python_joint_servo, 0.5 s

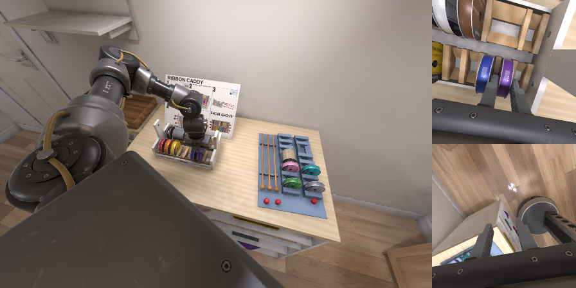R joints 130 56 -129 116 -77 17 44, 446 -415 313, 0 0 -100, -98 -18 0, 40. L joints 90 59 -122 114 -58 -21 -14, 430 414 81, 13 6 -99, 42 -91 0, 23. Torso joints 835. Base. Head 40 50. Camera 109 49 707, 49 41 -77, 64 -77 0
right.servo_j([2.273, 0.974, -2.247, 2.030, -1.346, 0.300, 0.774])
right.gripper.move(0.040)
left.servo_j([1.565, 1.029, -2.131, 1.994, -1.012, -0.360, -0.240])
left.gripper.move(0.023)
torso.move(0.835)
base.move(0.000, 0.000, 0.000)
head.move(0.697, 0.873)

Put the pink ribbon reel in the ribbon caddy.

right.servo_j([2.272, 0.974, -2.247, 2.028, -1.346, 0.300, 0.773])
left.servo_j([1.669, 1.056, -2.095, 2.092, -1.113, -0.314, -0.273])
left.gripper.move(0.032)
head.move(0.695, 0.873)
